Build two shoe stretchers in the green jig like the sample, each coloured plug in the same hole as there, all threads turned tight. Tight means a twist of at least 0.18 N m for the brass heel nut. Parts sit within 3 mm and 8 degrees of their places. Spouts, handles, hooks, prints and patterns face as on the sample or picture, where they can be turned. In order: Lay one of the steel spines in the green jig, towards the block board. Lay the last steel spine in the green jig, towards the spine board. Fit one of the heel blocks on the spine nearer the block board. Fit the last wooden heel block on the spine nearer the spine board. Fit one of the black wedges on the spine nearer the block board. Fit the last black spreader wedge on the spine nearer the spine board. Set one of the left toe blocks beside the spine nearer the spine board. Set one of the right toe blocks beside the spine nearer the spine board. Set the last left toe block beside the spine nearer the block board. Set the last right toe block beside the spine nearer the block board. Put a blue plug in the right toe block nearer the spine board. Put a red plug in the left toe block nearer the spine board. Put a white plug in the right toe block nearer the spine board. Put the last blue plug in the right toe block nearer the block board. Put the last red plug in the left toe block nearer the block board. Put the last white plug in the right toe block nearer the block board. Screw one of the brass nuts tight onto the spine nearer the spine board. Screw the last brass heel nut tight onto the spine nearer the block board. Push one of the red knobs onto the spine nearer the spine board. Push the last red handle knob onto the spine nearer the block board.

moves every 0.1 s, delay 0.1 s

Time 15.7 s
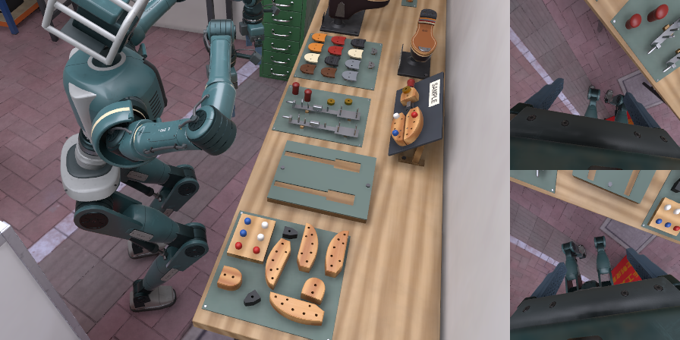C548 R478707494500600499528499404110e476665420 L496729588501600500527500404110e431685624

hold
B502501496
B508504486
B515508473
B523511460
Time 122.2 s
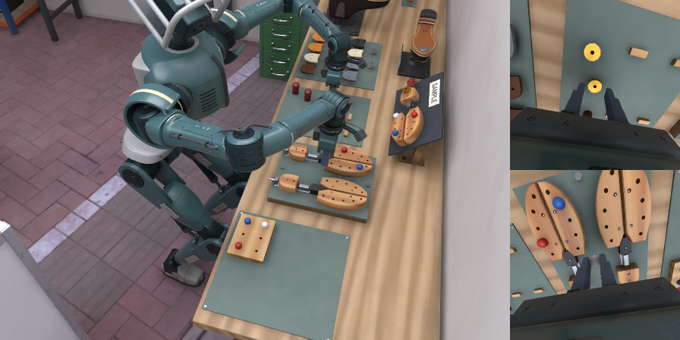C548 R552748478499600499473499404018e494686427 L566759566501600499472500404037e527699631

R512512511
R504507503
hold
hold
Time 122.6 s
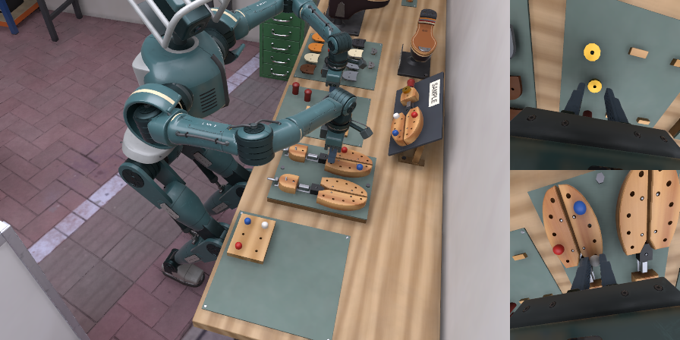C548 R556752483499600499473499404018e499689435 L566759566501600499472499404037e527699631

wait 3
R501502499
R501505499
R500508500
R500510500
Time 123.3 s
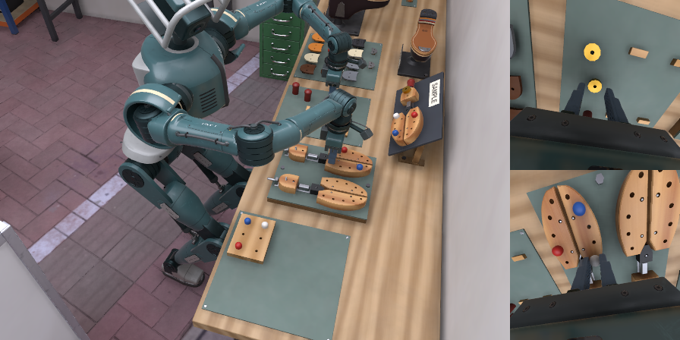C548 R556753483500600499473499404018e499690435 L566759566501600499472499404037e527699631

R500511500
R500512500e500502500
R500513500
hold
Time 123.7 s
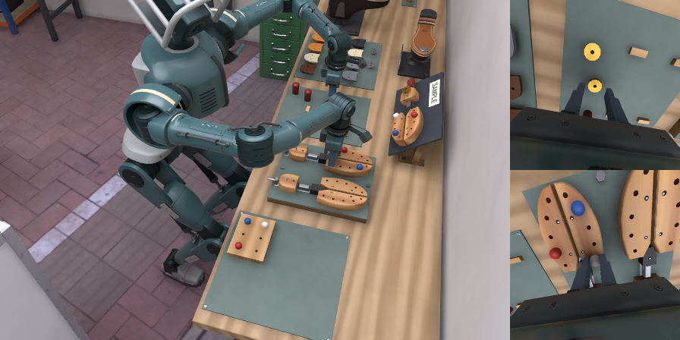C548 R556756483500600499473499404018e500691435 L566759566501600499472499404037e527699631

hold
R500505499
R499501499
hold
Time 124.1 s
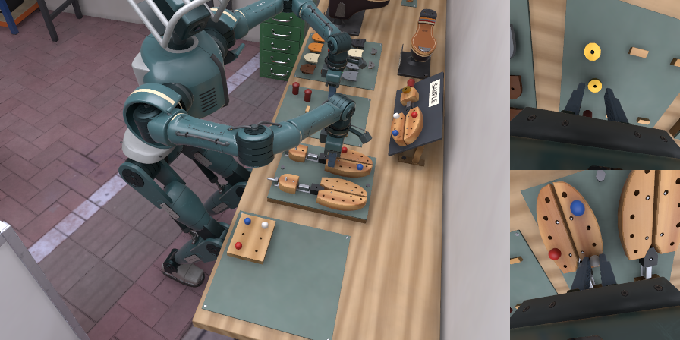C548 R556757483500600500473500404018e500690435 L566759566501600499472499404037e527699631

hold
R500500500
hold
R500500500500500500510
R500500500500500500508
hold
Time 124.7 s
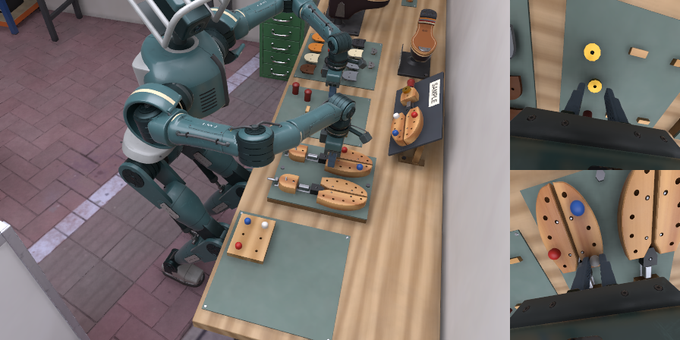C548 R556757483500600499473499404024e500690435 L566759566501600499472499404037e527699631

hold
R500499500
R500492500
R498483499
R488479491
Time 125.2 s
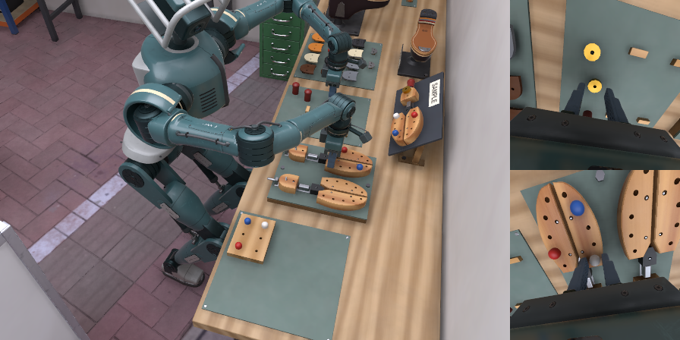C548 R556755483500600499473499404026e499690435 L566759566501600499472499404037e527699631

R476480481
R462486470
R451491463
R446495460e452494455
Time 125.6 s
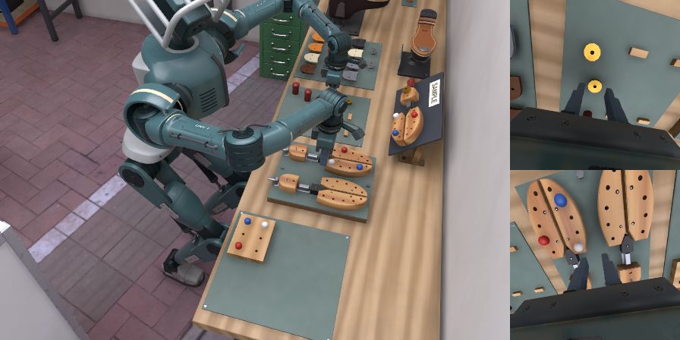C548 R544747473500600499473499404026e487684419 L566759566501600499472499404037e527699631

R446498459e448497459
R446500459e444503462
R446502458e440509466
R446505459500499501500e436512471
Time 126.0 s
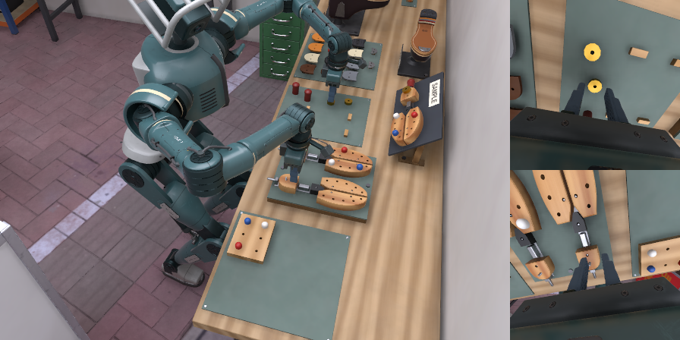C548 R524746457500600500473500404026e469684405 L566759566501600499472499404037e527699631

R446508459
R449515461500500501500
R455522465
R470525477
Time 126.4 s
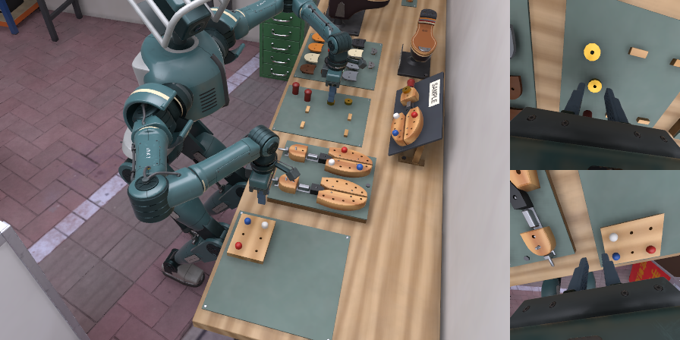C548 R499751438500600501474501404026e435694393 L566759566501600499472499404037e527699631

R486522489
R496513497
R499504499
hold
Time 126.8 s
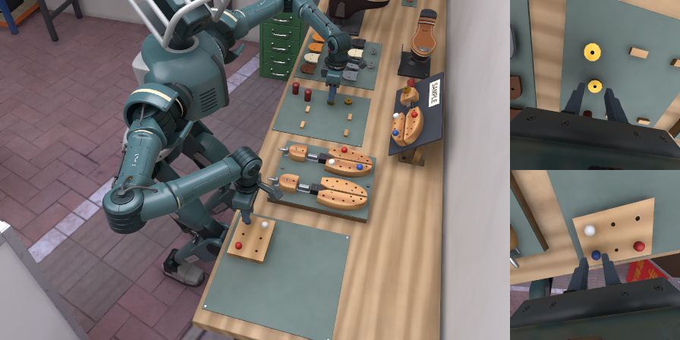C548 R493758433499600501474500404026e430698393 L566759566501600499472499404037e527699631

hold
R500500500500500500503
hold
hold
R500503500
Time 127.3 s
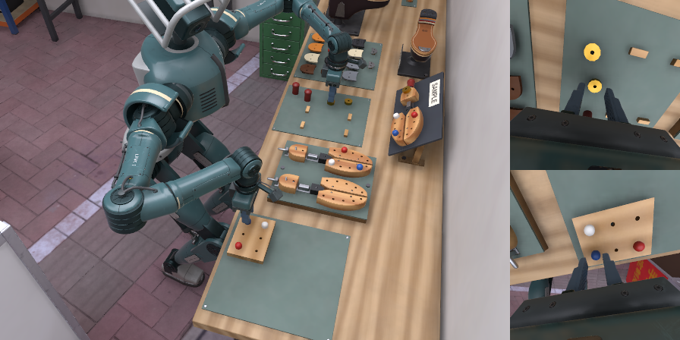C548 R493758433499600500474500404029e430698393 L566759566501600499472499404037e527699631

R500507500
R500513500
R500515500
R500510500
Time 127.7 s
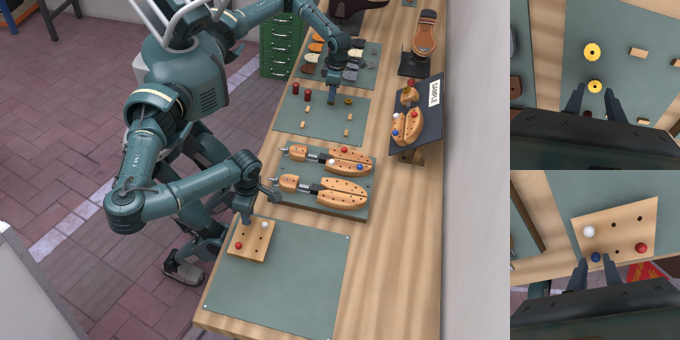C548 R493761433499600501474500404029e430698393 L566759566501600499472499404037e527699631

hold
hold
hold
R500500499500500500471
hold
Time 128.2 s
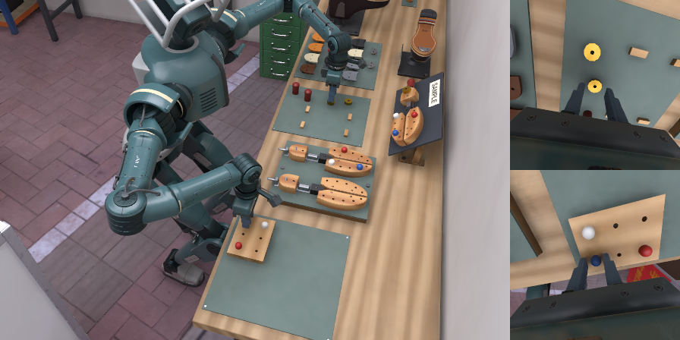C548 R493763433499600501474500404029e430699393 L566759566501600499472499404037e527699631

R500500500
hold
hold
hold
R500495500
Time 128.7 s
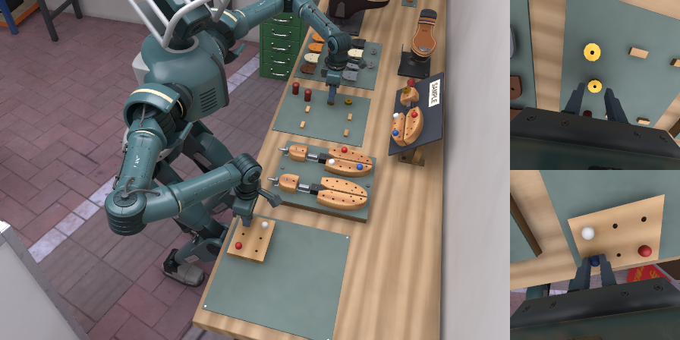C548 R493763433499600500474500404018e430699393 L566759566501600499472499404037e527699631

R500487500
R507477502
R519467504e519483501
R534467505
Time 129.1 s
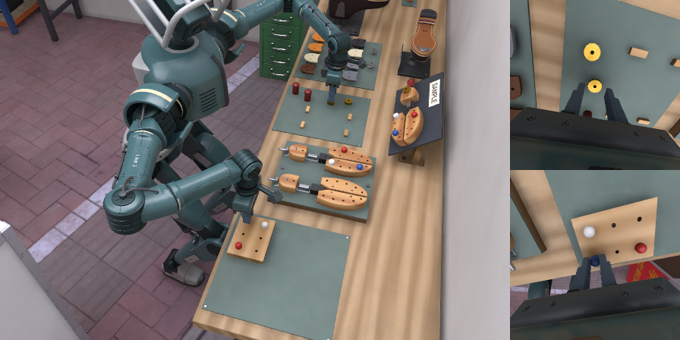C548 R495756434499600501474500404018e434695393 L566759566501600499472499404037e527699631

R549475507
R558485509
R563492511
R563496511e556489521
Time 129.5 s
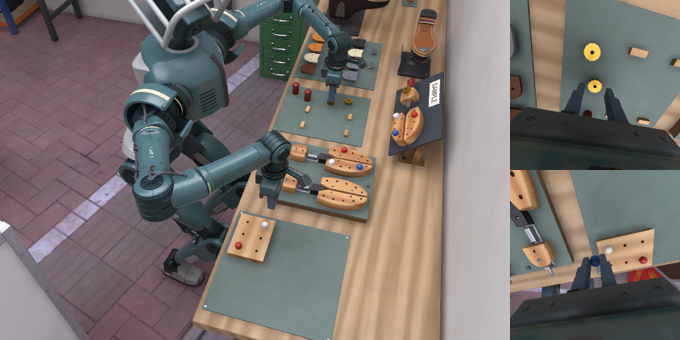C548 R514747437499600500474500404018e450689396 L566759566501600499472500404037e527699631

R563499510499500499500e554493525
R563501509e552497529
R563503509
R562506509
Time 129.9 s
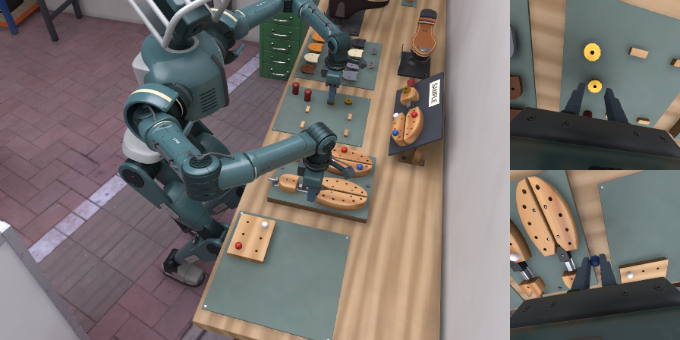C548 R540746442498600500473499404018e474686408 L566759566501600499472500404037e527699631

R558510508
R547513506
R529515504
R514512501
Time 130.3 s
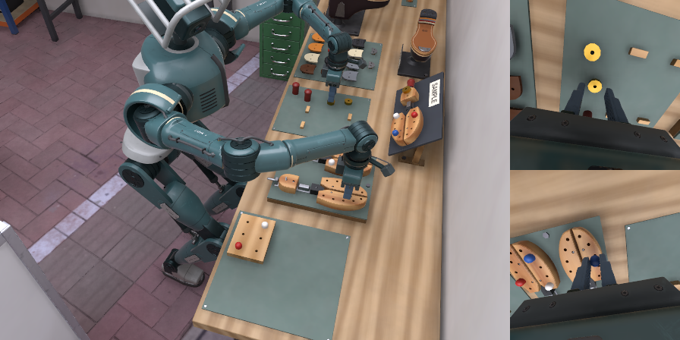C548 R566750447499600499473499404018e495691427 L566759566501600499472499404037e527699631

R505507499
hold
hold
hold
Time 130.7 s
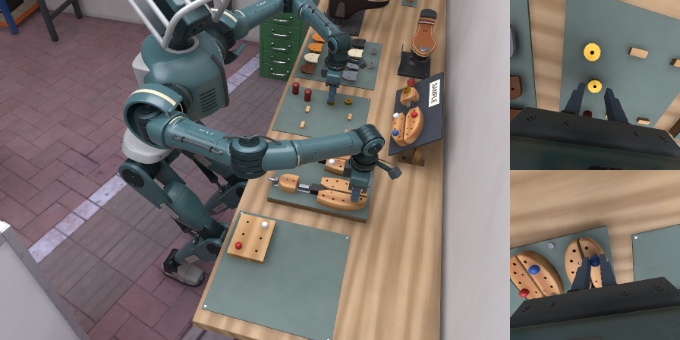C548 R568753447500600499474499404018e496693428 L566759566501600499472499404037e527699631

R500500499
hold
R500501499
R500503499
R500506499
R500508500
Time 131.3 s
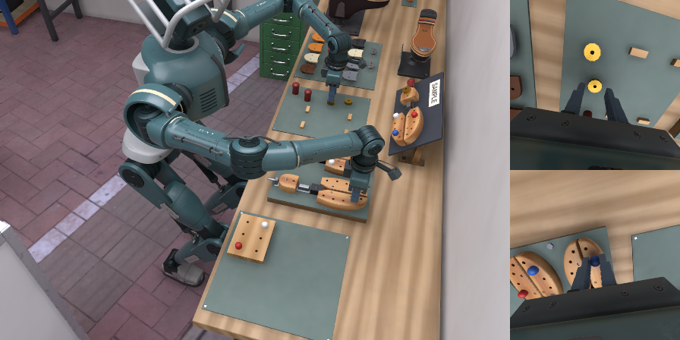C548 R568753446500600499474499404018e496693428 L566759566501600499472499404037e527699631

R500509500
R500511500
R500512500
R500513500
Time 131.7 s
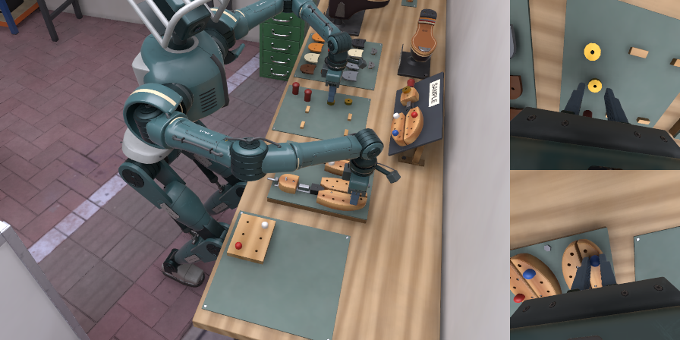C548 R568756447500600499473499404018e496694428 L566759566501600499472499404037e527699631

hold
hold
R500505499
R500502500
R500501500
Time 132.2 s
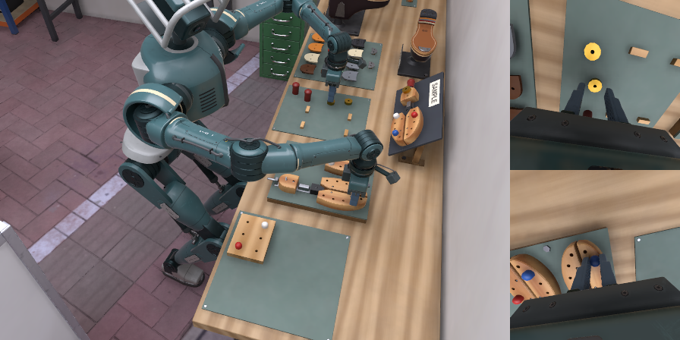C548 R568757447500600499473499404018e496695427 L566759566501600499472499404037e527699631

hold
hold
R500501500500501500510
R500501500500501500508
hold
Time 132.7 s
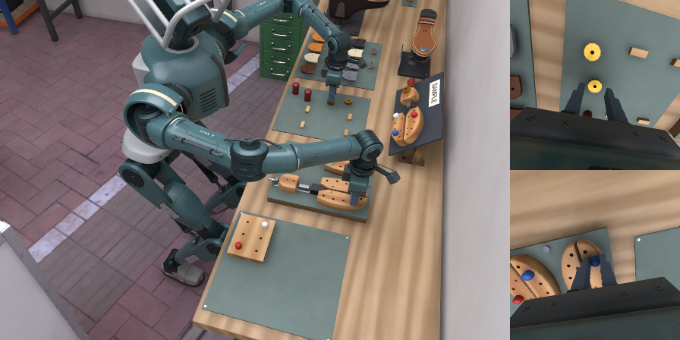C548 R568757447500600499473499404023e496695427 L566759566501600499472499404037e527699631

hold
R500495500
R500486500
R493480497
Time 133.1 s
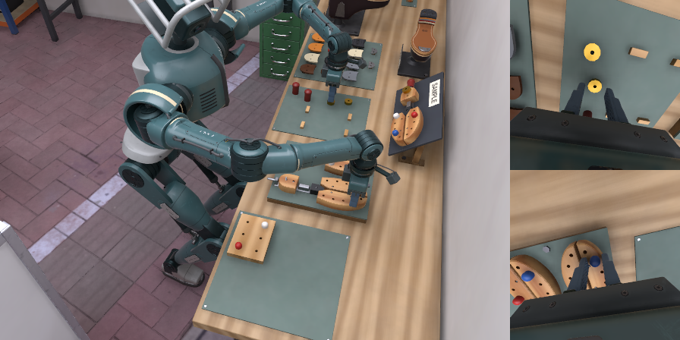C548 R568756447500600499473499404026e496694427 L566759566501600499472499404037e527699631

R482479492
R467483486
R453488481e460486462
R444493478
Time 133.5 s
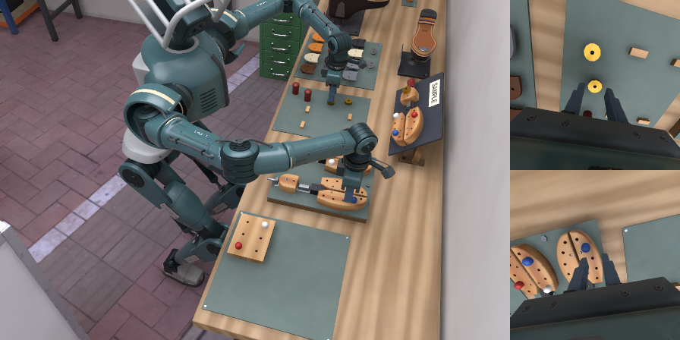C548 R561748443500600499473499404026e489690420 L566759566501600499472499404037e527699631

R440496477
R440499477
R440500477
R440501477
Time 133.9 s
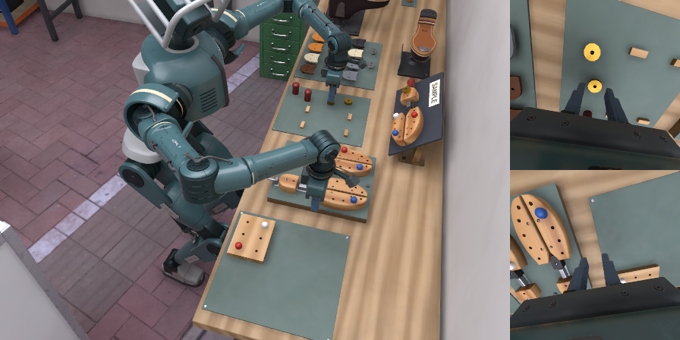C548 R533746432500600499473499404026e461688400 L566759566501600499472499404037e527699631

R440502476
R440504476
R441507476
R444512478
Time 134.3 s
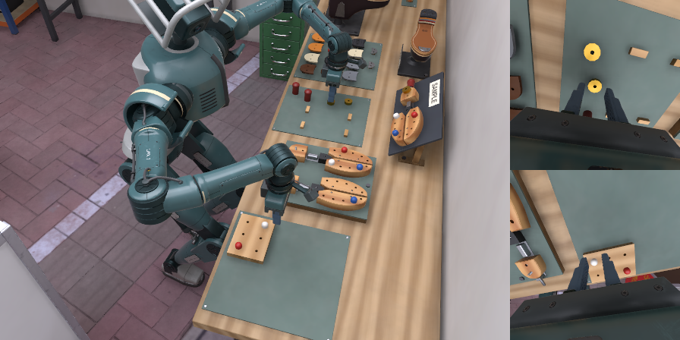C548 R511747423500600500473500404026e441692394 L566759566501600499472499404037e527699631

R449520480
R461524484
R478522491
R491516497
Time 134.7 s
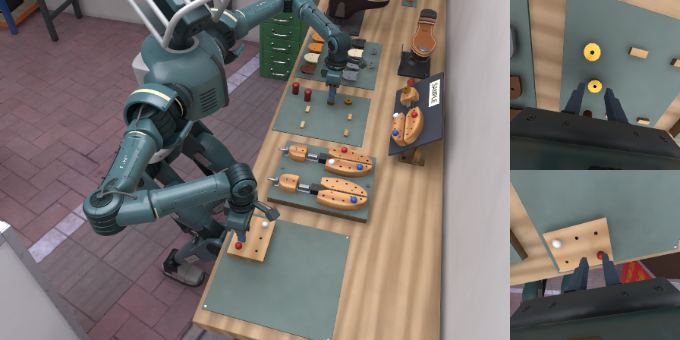C548 R490754414500600500473500404026e417701394 L566759566501600499472499404037e527699631

R498507499500500501500
hold
hold
hold
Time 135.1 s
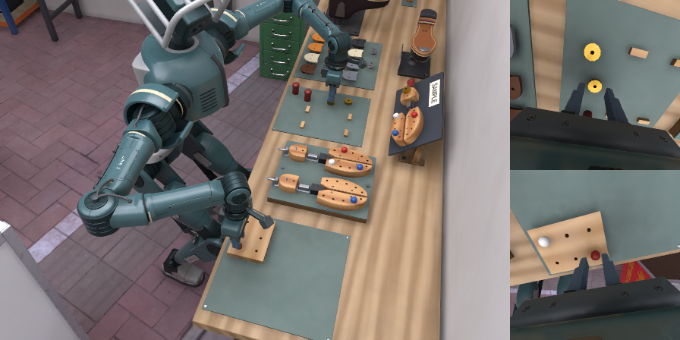C548 R488758413499600500473500404026e415703395 L566759566501600499472499404037e527699631

R500500500500500500503
hold
R500502500
R500505500
R500510500
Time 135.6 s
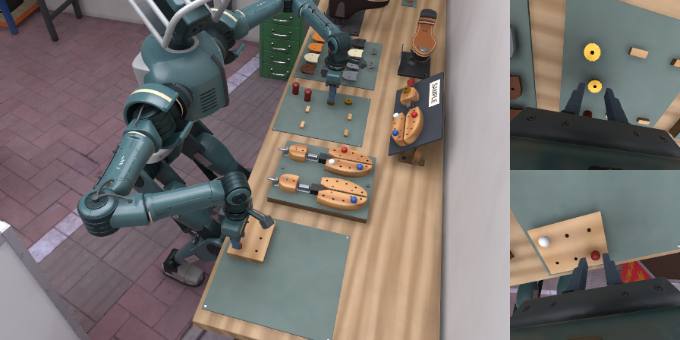C548 R488758413499600500473500404029e415703395 L566759566501600499472499404037e527699631

R500514500
R500512501
R500506500
hold
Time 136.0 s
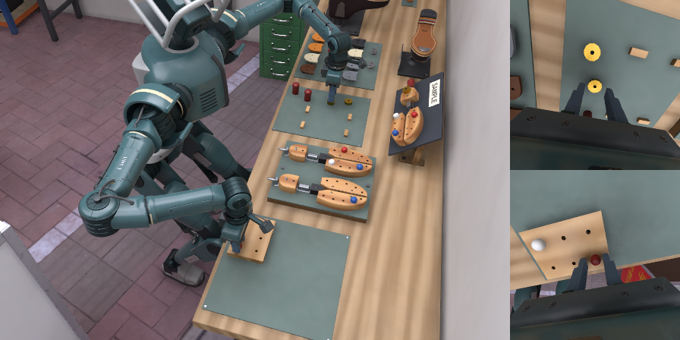C548 R488763413499600500473500404029e415703395 L566759566501600499472499404037e527699631

hold
hold
R500500500500500500471
hold
hold
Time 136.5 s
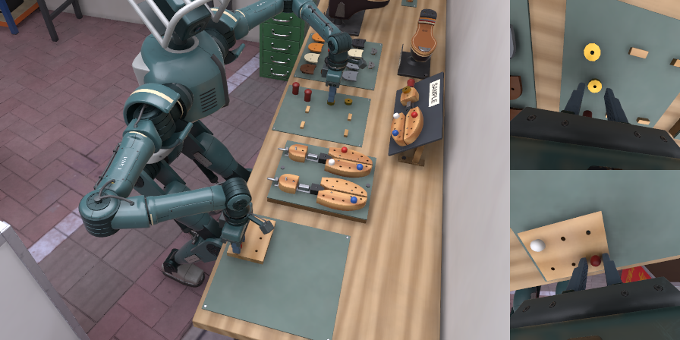C548 R488763413499600500473500404024e415703395 L566759566501600499472499404037e527699631

hold
hold
hold
R500495501
R500487500
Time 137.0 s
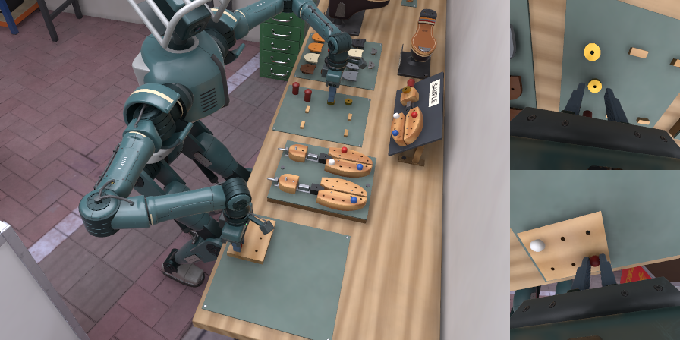C548 R488763413499600500473500404018e415703395 L566759566501600499472499404037e527699631

R506477504
R515467511
R528467520e534480495
R540475528
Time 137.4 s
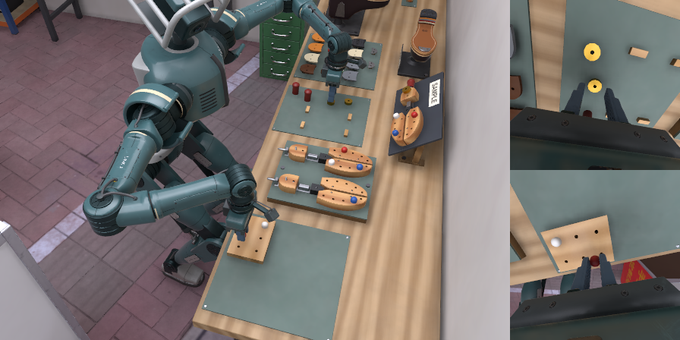C548 R492752416499600500473500404018e419701394 L566759566501600499472499404037e527699631

R548484533
R551492536
R552496536
R552498536e559486516
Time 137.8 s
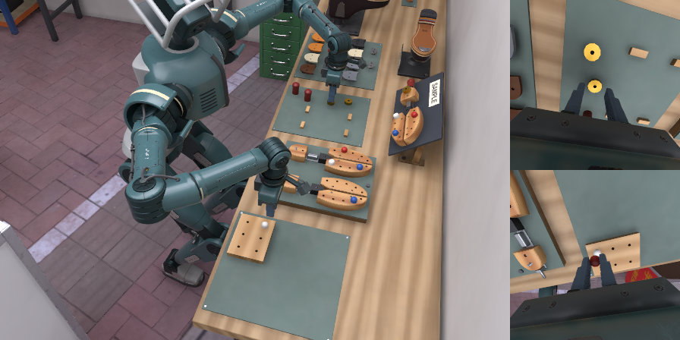C548 R512746431498600499473499404018e443691395 L566759566501600499472500404037e527699631

R551500536e556487521
R551501536e555491526
R551502536e553496530
R552503535e551499534
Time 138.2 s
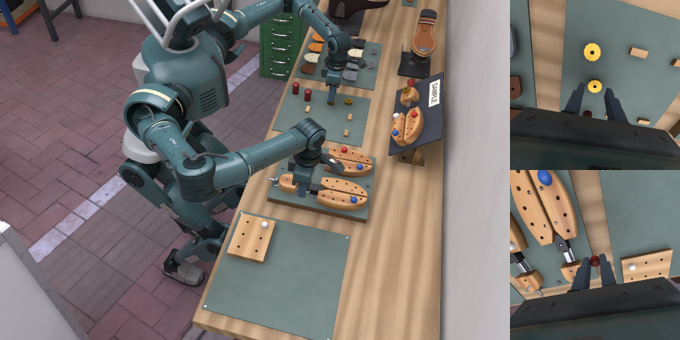C548 R534746447498600499473499404018e469685405 L566759566501600499472500404037e527699631

R551505534e546503536
R548510533e542507538
R538513525
R524514515
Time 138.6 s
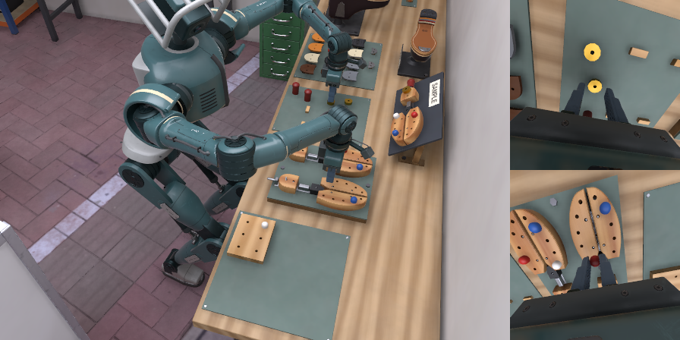C548 R554749462498600499473499404018e489686421 L566759566501600499472500404037e527699631

R511511506
R504506501
hold
hold
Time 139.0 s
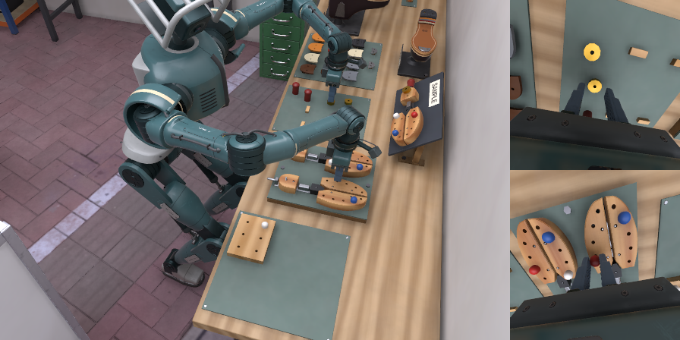C548 R559753465499600499473499404018e495689427 L566759566501600499472499404037e527699631

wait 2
R500501499
R500502499500499500500
R500505499
R500508500
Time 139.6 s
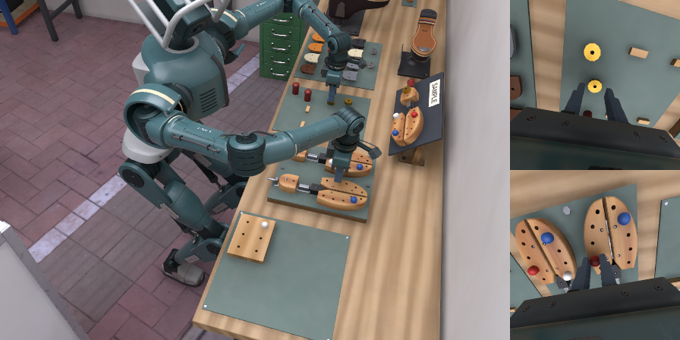C548 R559754465499600499474499404018e495690427 L566759566501600499472499404037e527699631

R500510500
R500511500
R500512500
R499513500
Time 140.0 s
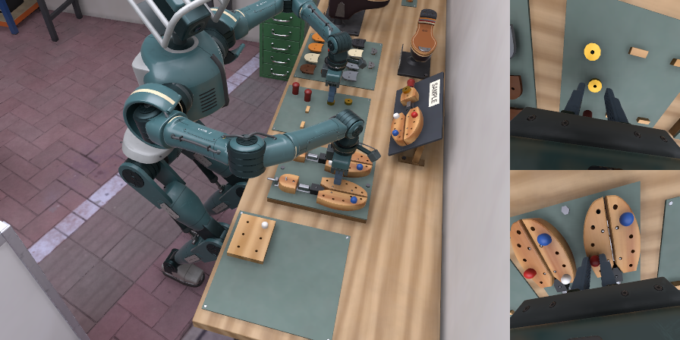C548 R559756465500600499474499404018e495691427 L566759566501600499472499404037e527699631

R499511499
R500509499
R500505499
R499502499
R499501499
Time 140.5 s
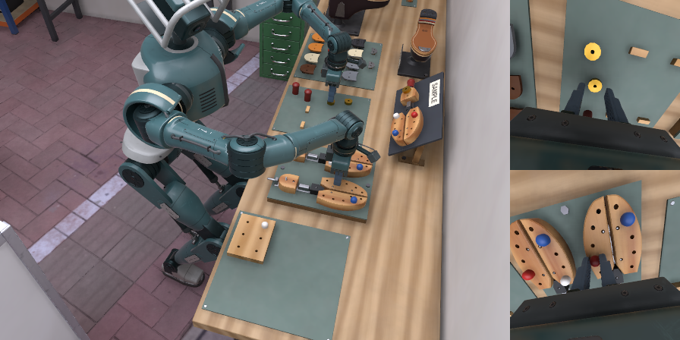C548 R559757465500600499474499404018e495691427 L566759566501600499472499404037e527699631

hold
R500501500
hold
R500501500500500500510
R500501500500500500508
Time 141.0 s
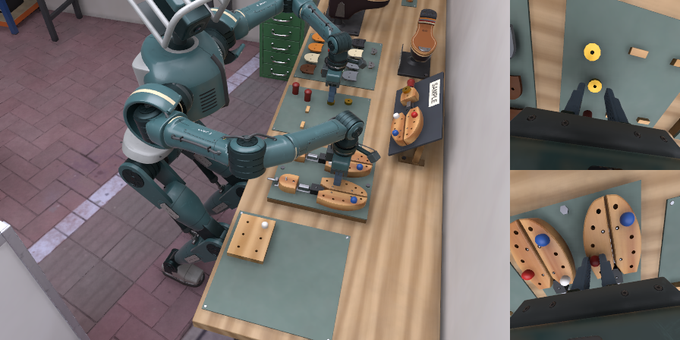C548 R559757465499600499474499404018e495691427 L566759566501600499472499404037e527699631

hold
hold
R500498500
R500490500
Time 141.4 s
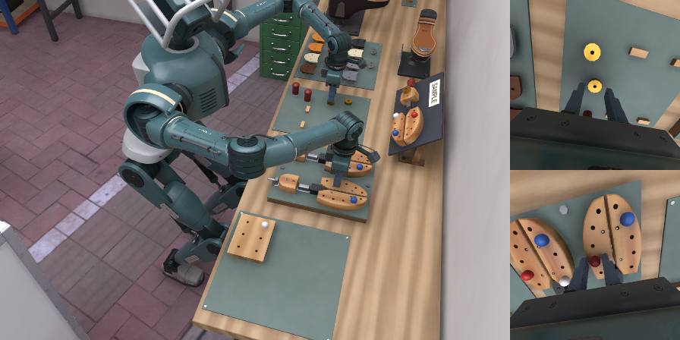C548 R559757465499600499474499404026e495691427 L566759566501600499472499404037e527699631

R498482499
R488480492
R475481484
R460486475
